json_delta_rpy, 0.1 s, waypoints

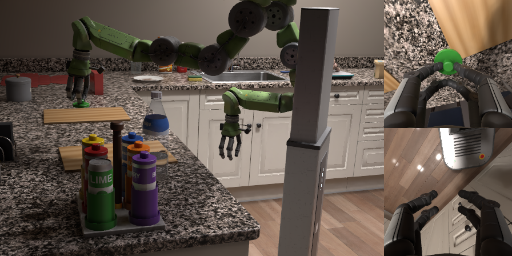R 246 -201 809, 0 0 -100, 12 99 0, 40, tips 18 -28 147, 18 28 146, -18 28 146, -18 -28 146. L 684 290 1096, 14 4 -99, -28 96 0, 16, tips 18 16 146, 18 -16 146, -18 -6 142, -18 5 142. Base. Camera -376 1726 1471, 37 -89 -26, -92 -39 3

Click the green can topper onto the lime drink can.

{"right": {"position": {"x": 0.1, "y": 0.5, "z": 0.1}, "grip": 0.32, "thumb": {"thumb_x": 0.0, "thumb_y": -0.2, "thumb_z": 0.0}, "index": {"index_x": 0.0, "index_y": 0.3, "index_z": 0.1}, "middle": {"middle_x": 0.0, "middle_y": 0.3, "middle_z": 0.1}, "ring": {"ring_x": 0.0, "ring_y": -0.3, "ring_z": 0.1}}, "left": {"position": {"x": -28.1, "y": 47.6, "z": 67.6}, "rotation": {"roll": -0.5, "pitch": 2.2, "yaw": 4.1}, "grip": 0.01, "thumb": {"thumb_x": 0.0, "thumb_y": -19.0, "thumb_z": -9.0}, "index": {"index_x": 0.0, "index_y": 27.0, "index_z": -13.0}, "middle": {"middle_x": 0.0, "middle_y": 16.0, "middle_z": -9.0}, "ring": {"ring_x": 0.0, "ring_y": -16.0, "ring_z": -9.0}}, "base": {"forward": 0.5, "left": -0.5, "turn_left": 0.0}}
